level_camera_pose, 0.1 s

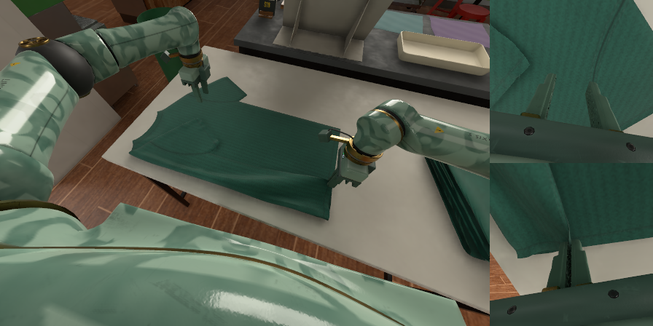R 255 446 173, -6 98 -17, 39 18 90, 3. L -160 423 516, 1 100 0, 35 -1 94, 40. Base. Head 15 62. Camera 490, 0 88 47, 100 0 0
R564611293494598483539518590003 L460606379501600500535499594040 B500500500 E500500

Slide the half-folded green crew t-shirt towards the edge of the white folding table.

R564611292494598482538519591006 E499500
